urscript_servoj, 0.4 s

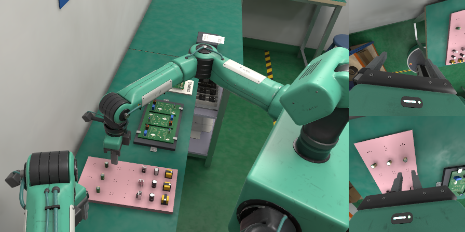R joints 90 14 -93 92 -90 87 54, 566 28 72, 0 -1 -100, 40 -92 1, 26. L joints 109 75 -90 122 105 -103 49, 440 376 223, 0 0 -100, 0 -100 0, 110. Torso joints 543. Camera 109 632 915, 31 -69 -65, -86 -49 11
servoj([1.5753, 0.2462, -1.6280, 1.5999, -1.5732, 1.5216, 0.9464]) # right
rq_move(195) # right
servoj([1.9089, 1.3135, -1.5648, 2.1339, 1.8240, -1.8037, 0.8512]) # left
rq_move(0) # left
set_torso([0.543])

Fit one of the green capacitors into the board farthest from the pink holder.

servoj([1.5615, 0.0140, -1.6235, 1.4169, -1.5792, 1.5189, 0.9842]) # right
servoj([1.9096, 1.3109, -1.5644, 2.1345, 1.8252, -1.8038, 0.8543]) # left
